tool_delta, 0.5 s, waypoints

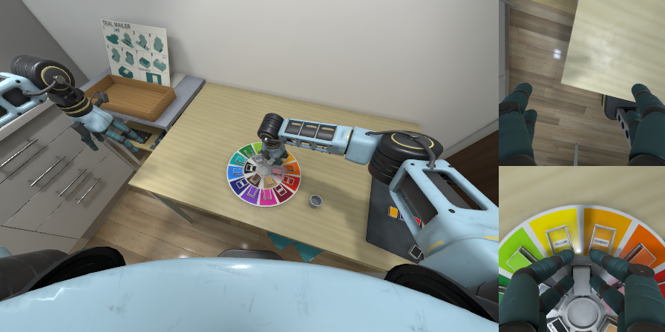R 106 575 398, 19 96 20, 74 -1 -67, 17, tips 19 -17 131, 19 17 131, -19 17 131, -19 -17 131. L -422 416 339, 0 100 0, 100 0 -5, 112, tips 19 66 131, 19 -66 131, -19 -66 131, -19 66 131. Base. Camera 611, 0 85 52, 100 0 0

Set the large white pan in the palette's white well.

R499500501500500500511t500494500i500506501m500501498r500501498 L500500500 B500500500
